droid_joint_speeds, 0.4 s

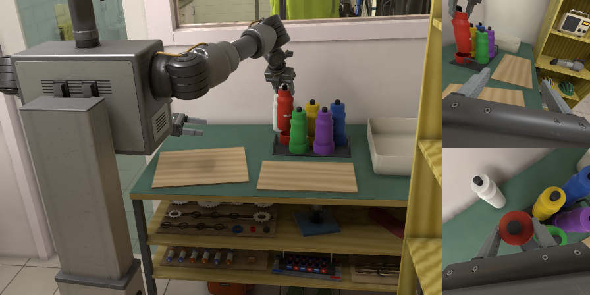R joints 99 30 -123 54 -48 1 -44, 775 -424 243, 50 -14 -86, -27 -96 0, 57. L joints 64 16 -108 97 13 -2 -118, 469 -154 199, 14 -98 -17, -99 -15 0, 95. Torso joints 924. Base. Camera -1033 -645 830, 88 25 -41, 24 -97 -7

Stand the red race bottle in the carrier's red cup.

[-0.14, -0.11, -0.04, -0.37, 0.11, 0.20, -0.15, 0.57, 0.00, 0.00, 0.00, 0.01, 0.00, 0.00, 0.00, 0.14, 0.000, 0.000, 0.000, 0.000]
